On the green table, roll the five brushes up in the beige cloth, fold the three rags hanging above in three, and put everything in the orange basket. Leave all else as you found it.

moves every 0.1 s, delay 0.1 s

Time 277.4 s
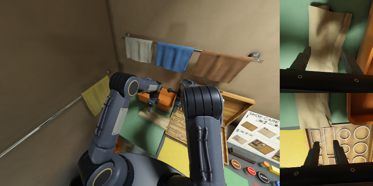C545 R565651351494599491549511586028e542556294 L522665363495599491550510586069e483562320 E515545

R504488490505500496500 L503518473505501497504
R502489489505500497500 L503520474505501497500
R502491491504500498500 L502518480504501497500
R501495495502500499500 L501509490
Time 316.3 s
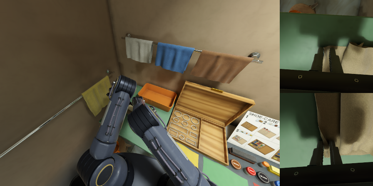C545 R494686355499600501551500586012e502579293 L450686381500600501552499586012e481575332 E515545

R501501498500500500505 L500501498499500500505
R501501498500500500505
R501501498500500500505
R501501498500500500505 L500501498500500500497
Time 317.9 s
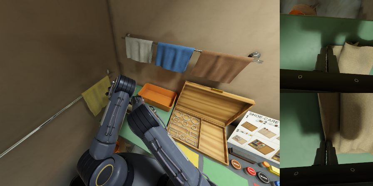C545 R492684354499600501550500586002e502578291 L448684381500600500550500587002e481574331 E515545

R493490501502500499500 L494490502e489492498
R493489502502500499500 L493489502502500499500e490493499
R494488502502500499500 L494488502502500499500
R496488502502500499500 L495487502502500499500
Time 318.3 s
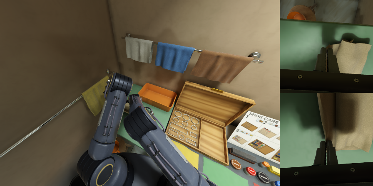C545 R489679355501600503550497587002e499578288 L445679382502600503550497587002e477570330 E515545

R497487502503500499500 L497486502503500499500
R498485502503500499500 L498485502503500499500
R499483502503500498500 L499483502503500498500
R500482502 L499482502
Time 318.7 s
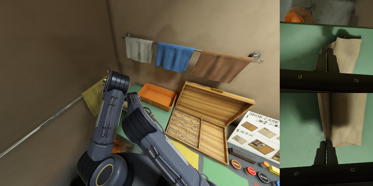C545 R488674357503600507550493586002e498576286 L444674384504600507549492587002e475567328 E515545

R500481503502500499500 L500480503503500499500
R501480503503500499500 L501480503503500499500
R502480502503500498500 L501480503503500498500
R502481502503500498500 L501481503503500498500
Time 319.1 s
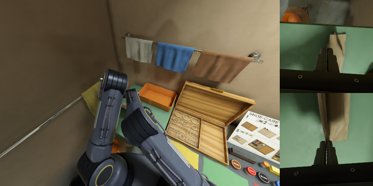C545 R488666358505599510550489586002e499573283 L443666385506599510549488586002e473562324 E515545

R502482502503500498500e498497494 L502482502503500499500
R502482502503500498500e498497493 L502482502503500499500
R502482502503500499500e499496494 L502482502503500498500
R503483502503500499500 L502482502503500498500
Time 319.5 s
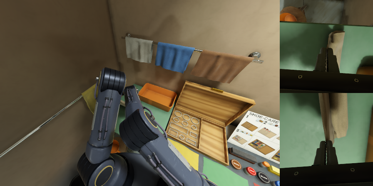C545 R488658360508599515549484586002e498570280 L444658387508599515549483586002e472558321 E515545

R503483502503500498500 L503483502503500498500
R503483501503500498500 L503483502503500499500
R503483502503500498500 L503483502503500499500
R503484502503500498500 L502483501503500498500
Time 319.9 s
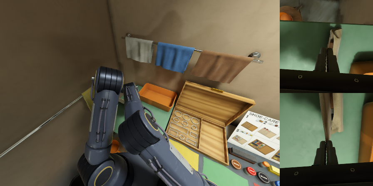C545 R489651361510598519549479585002e498568277 L445651388510598519549479585002e471555317 E515545

R502483501503500499500 L502482501503500498500
R502482500503500499500 L502482501503500498500
R502483501503500498500 L502482501503500498500
R502483501504500498500 L502483501504500498500
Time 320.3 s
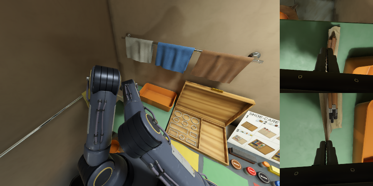C545 R490644362512597523548474584002e499566275 L445644389513596523548474584002e469552314 E515545

R502483501504500498500 L502483501504500498500
R502482500504500498500 L502483500504500498500
R502483500504500497500e496500493 L501483500504500498500
R502483500504500497500e496500493 L501483500504500498500
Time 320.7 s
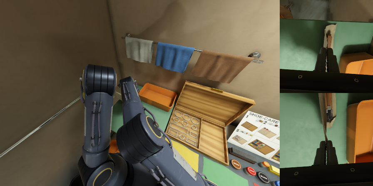C545 R490637363515595528547468582002e499564272 L446638390516595528547468582002e467549310 E515545

R502484500504500498500e497499494 L502482500504500498500
R502483501504500498500 L502482501504500498500
R502483500504500498500 L502483501504500498500
R502482500504500498500 L501483500504500498500
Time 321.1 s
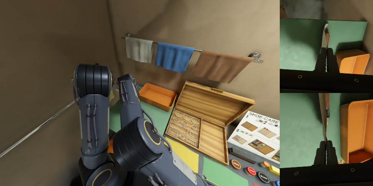C545 R491630364518592533546462580002e498563269 L446630391519592533546462580002e465546305 E515545

R501482499503500498500 L501482499503500498500
R502482499503500498500 L501481499503500498500
R502482499503500498500 L501482500504500498500
R501482499504500498500 L501482500504500499500
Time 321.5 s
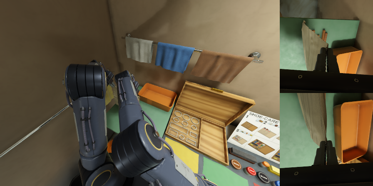C545 R491623364521590538545457578002e498562266 L446623391522590537545457578002e463543301 E515545

R501482499504500498500 L501481499503500499500
R501482499503500498500 L501481499503500498500
R502481500503501498500 L501481499504500498500
R502481499504501498500 L501481499504500498500
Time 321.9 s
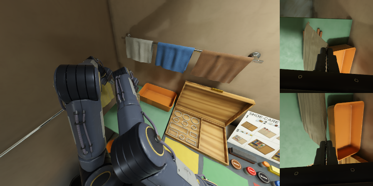C545 R491616364523588542544452576002e498560264 L446616391524588542544452576002e461541297 E515545

R501481498504500498500e497500494 L501481499503500498500
R501483498503500498500 L501483499503500498500
R501489499 L500489499
hold
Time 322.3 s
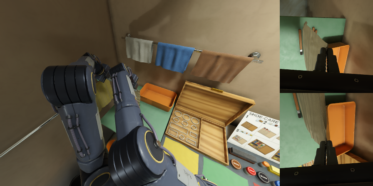C545 R491609364526585546543447574002e498560262 L447609391527585546542447574002e458540294 E515545

L501498499
hold
L501499498
hold
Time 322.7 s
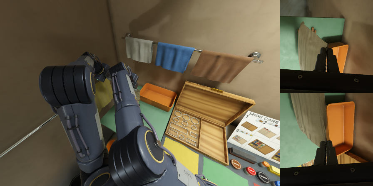C545 R492608365526585546543447573002e498560262 L447608391527585546542447574002e458539293 E515545

hold
R501500498
hold
R501499498
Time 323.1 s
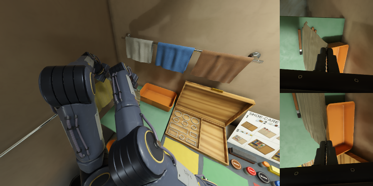C545 R492608364526585546543447573002e498560262 L447608391527585546542447574002e458539293 E515545

hold
hold
hold
hold
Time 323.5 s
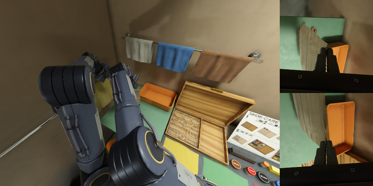C545 R492608364526585546543447573002e498560262 L447608391527585546542447574002e458539293 E515545

hold
hold
hold
hold
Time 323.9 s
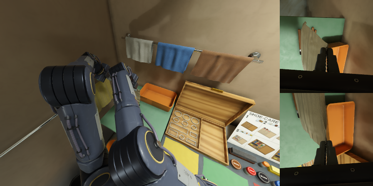C545 R492608364526585546543447573002e498560262 L447608391527585546542447574002e458539293 E515545

hold
hold
R516498493 L515497493500500501500
R531496488499500501500 L530496487499500501500
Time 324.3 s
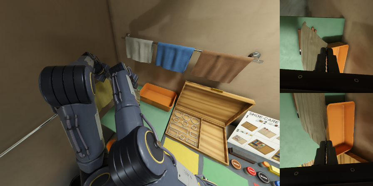C545 R492608364526585546543447574002e498560262 L447608391526585546542447574002e458539293 E515545

R539495485 L538495485499500501500e522497486
R538496487498500501500 L537496487498500501500
R536498490498500501500e515487492 L535497489498500501500
R535498491498500501500e514488494 L533498490498500501500
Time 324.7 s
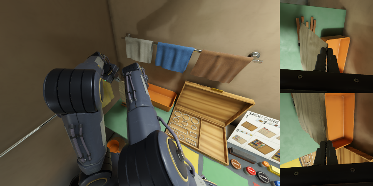C545 R507607360524586544543450575002e504553257 L462607386525586544543449575002e465538287 E515545

R534498491 L534498491
R534498492498500500500 L534498492499500501500
R533499493 L532499493499500501500
R532499494498501501500 L531499494498500501500
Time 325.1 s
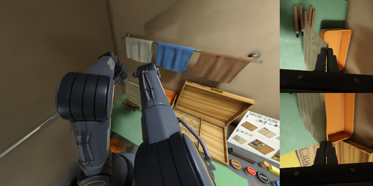C545 R521607357523588542544452576002e511548254 L476607383524588542544452576002e473538283 E515545

R531500495498500501500 L530499494498500501500
R530500497498500501500 L529500496498500501500
R529501498498500501500e514495505 L529501498498500502500
R529501499498500501500e513496507 L528502499498500502500
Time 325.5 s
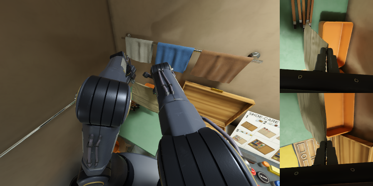C545 R534607355522589539545455577002e518544255 L488607382523589539544455577002e481540282 E515545

R529502501498500501500e514496509 L528502501498500501500
R528502502498500502500e515496511 L528502502498500501500
R527503503498500502500 L527503504497500501500
R528504505497500501500 L528503505497500501500
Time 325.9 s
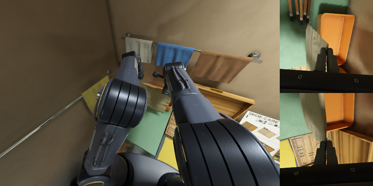C545 R546608356520591536546459579002e524542258 L500608382520591536545459579002e489544283 E515545

R527505506497500501500 L527504506498500502500
R524504506 L524504506498500502500
R515502503499501501500 L515503504
hold
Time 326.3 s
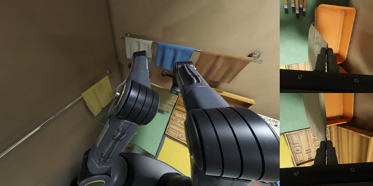C545 R556611359518593533546462580002e530541263 L511610385518593532546463581002e496549287 E515545

R499499499
hold
hold
L500499499
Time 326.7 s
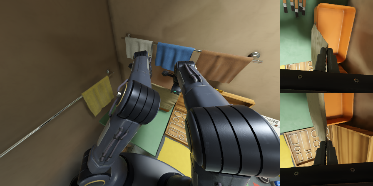C545 R557611359518593533547463580002e531542265 L511610386518593532546463580002e497549288 E515545

hold
R499499499
hold
hold
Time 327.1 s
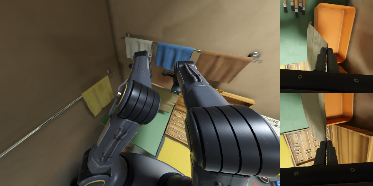C545 R557611360518593532547463580002e531542265 L511610386518593532546463580002e497549288 E515545

hold
hold
hold
hold
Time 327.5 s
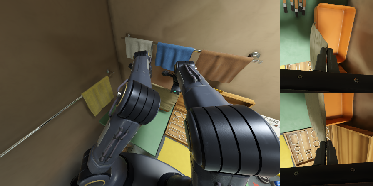C545 R557611360518593532547463580002e531542265 L511610386518593532546463580002e497549288 E515545

hold
hold
hold
hold
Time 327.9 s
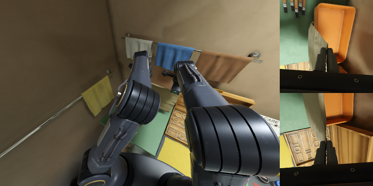C545 R557611360518593532547463580002e531542265 L511610386518593532546463580002e497549288 E515545

hold
R503508500 L503507500
R506516501499499500500 L506515501499500500500
R507519501499499501500 L507519501499500501500
